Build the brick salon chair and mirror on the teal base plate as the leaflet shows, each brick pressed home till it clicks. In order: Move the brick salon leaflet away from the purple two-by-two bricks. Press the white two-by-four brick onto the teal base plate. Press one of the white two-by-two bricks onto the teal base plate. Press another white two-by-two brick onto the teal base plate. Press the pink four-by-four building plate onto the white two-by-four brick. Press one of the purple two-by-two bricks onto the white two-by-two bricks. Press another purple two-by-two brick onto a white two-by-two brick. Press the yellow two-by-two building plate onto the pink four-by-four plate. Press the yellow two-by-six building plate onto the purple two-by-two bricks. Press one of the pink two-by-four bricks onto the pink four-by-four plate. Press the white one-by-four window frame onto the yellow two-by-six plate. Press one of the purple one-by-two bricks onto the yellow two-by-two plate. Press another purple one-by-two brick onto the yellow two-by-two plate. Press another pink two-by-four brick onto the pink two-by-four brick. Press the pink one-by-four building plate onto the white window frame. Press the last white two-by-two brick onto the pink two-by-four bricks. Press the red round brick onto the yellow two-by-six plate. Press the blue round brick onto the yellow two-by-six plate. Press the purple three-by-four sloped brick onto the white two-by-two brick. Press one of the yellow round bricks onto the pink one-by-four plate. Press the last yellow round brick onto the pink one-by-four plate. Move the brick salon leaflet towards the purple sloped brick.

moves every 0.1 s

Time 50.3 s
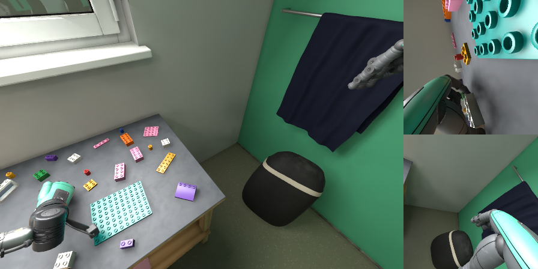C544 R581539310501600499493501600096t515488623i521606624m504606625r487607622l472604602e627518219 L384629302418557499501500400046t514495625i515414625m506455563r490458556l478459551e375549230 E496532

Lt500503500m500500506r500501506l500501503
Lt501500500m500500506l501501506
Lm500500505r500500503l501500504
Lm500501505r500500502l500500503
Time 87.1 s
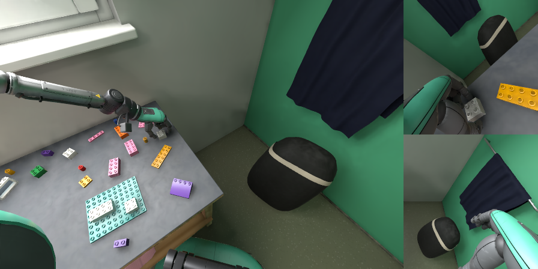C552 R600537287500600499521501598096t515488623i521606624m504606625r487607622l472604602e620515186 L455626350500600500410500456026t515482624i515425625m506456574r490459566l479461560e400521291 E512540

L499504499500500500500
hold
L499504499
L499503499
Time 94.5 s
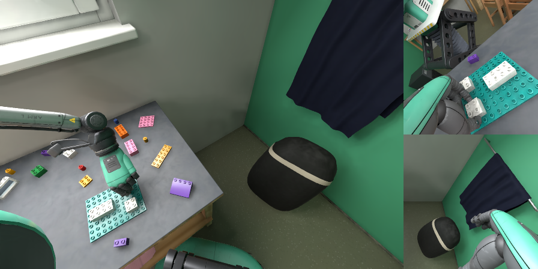C552 R600537287500600499521501598096t515488623i521606624m504606625r487607622l472604602e620515187 L436624296499600502450498586014t516474624i515434624m506455563r490457556l478458551e386519275 E512540

L499503500
L500501500t502472490i505527490
L500501500t501490498i502510498
Lt500501500i499500500
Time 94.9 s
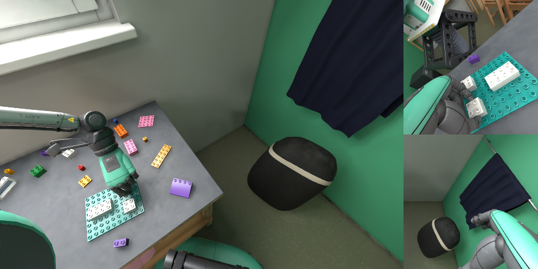C552 R600536287500600499520501598096t515488623i521606624m504606625r487607622l472604602e620515186 L436624295499600501450499586015t517474624i519434625m506455563r490457556l478458551e385519274 E512540

Lt499501500i497499500
Lt500501500i499498500
Lt500501500i499498500
Lt500503500i498496500
Lt500504499
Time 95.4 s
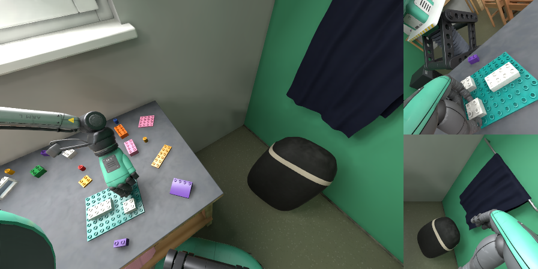C552 R600536287500600499521501598096t515488623i521606624m504606625r487607622l472604602e620515186 L436624295499600501450499586019t516477624i516432625m506455563r490457556l478458551e385519274 E512540

Lt501502500i499495500
hold
Li499496500
Li499496500
hold
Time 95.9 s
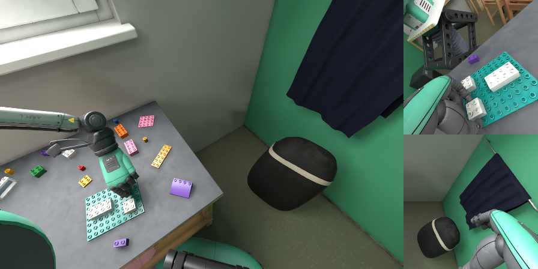C552 R600536287500600499521501598096t515488623i521606624m504606625r487607622l472604602e620515186 L436624295499600501450499586023t517480624i514428624m506455563r490457556l478458551e386519274 E512540

L500500500
L500498500i500499500
L500487500500499500500t499501500i501501501m500501503r500501502l500501502
L500476500500497500500i501502501m500501507r500501504l500502503
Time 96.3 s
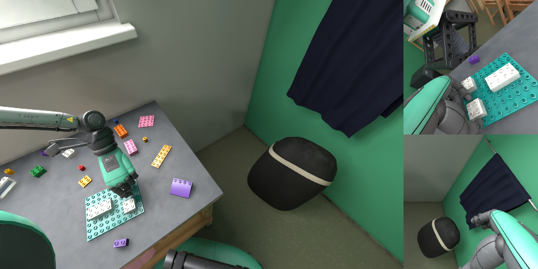C552 R600536287500600499520501598096t515488623i521606624m504606625r487607622l472604602e620515186 L436622295499600501449499586024t517480624i514426625m506455564r490458557l478458552e385519272 E512540

L500465499500492500500m500502507r501503505l501503504e493484478
L500458499499487500500t499500500m500500506r500501506l501501504e495475474
L500454501500483500500i500499500m500500505l500500503e500468473
L500453502500481500500i500499500m500500502r500499503l500500503
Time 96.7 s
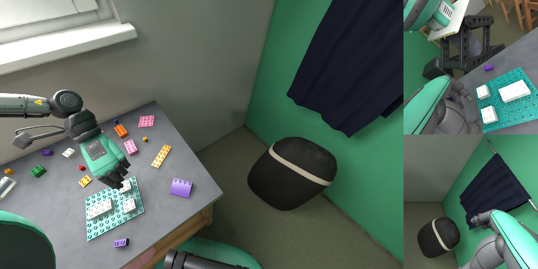C552 R600536287500600499520501598096t515488623i521606624m504606625r487607622l472604602e620515186 L436607295500600501437499578023t516480624i515427625m506457571r490460563l479461556e383508262 E512540

L501454503499480500500m500500502r500500502
L502456505499479500500r500500502
L502459508499477500500l501500501
L502462509500476500500r500500501
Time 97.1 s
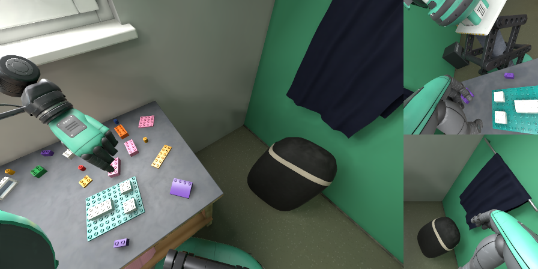C552 R600537287500600499521501598096t515488623i521606624m504606625r487607622l472604602e620515186 L437586297499600500414499551024t515480624i515426625m506457574r490460566l478461559e386496249 E512540

L503464510500475500500
L503466511500475500500
L504468512500474500500e510487477
L504469513500474500500e505494477
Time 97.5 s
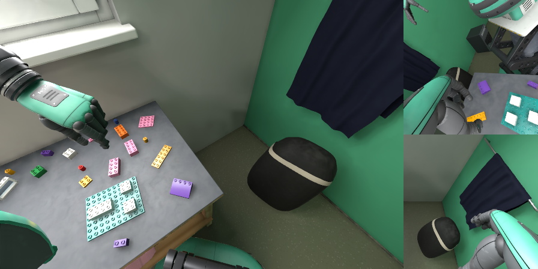C552 R600537287500600499521501598096t515488623i521606624m504606625r487607622l472604602e620515186 L438570302499600500401499515024t515480624i515426625m506457574r490460566l479461559e390488238 E512540

L504470513500474500500e500501477
L503470513500474500500e499503479
L504470513500474500500e501502481
L504469513500474500500e503499482
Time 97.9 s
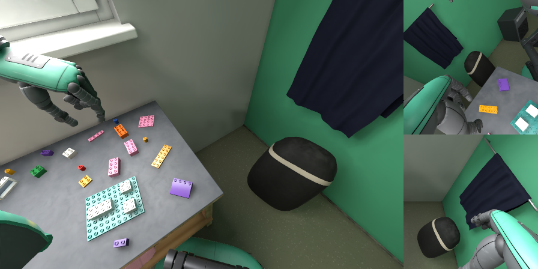C552 R600536287500600499520501598096t515488623i521606624m504606625r487607622l472604602e620515186 L440557307499600500403499476024t515480624i515426625m506457574r490460566l479461559e391488229 E512540

L504469513500474500500e505497484
L504470513500473500500e506496486
L504473513500474500500e508494489
L504476513501475500500e509492493
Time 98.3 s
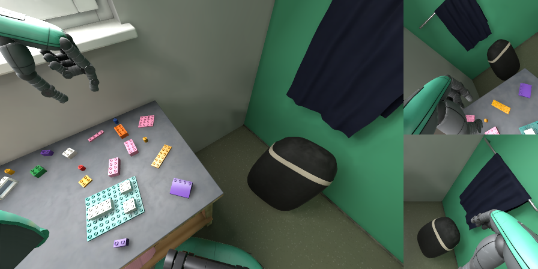C552 R600536287500600499521501598096t515488623i521606624m504606625r487607622l472604602e620515186 L441544313500600500419499441024t515480624i515426625m506457574r490460566l479461559e393486223 E512540

L503488511501481500500e506494497
L502501508500487500500e501498502
L501506505
L500503502500498499500
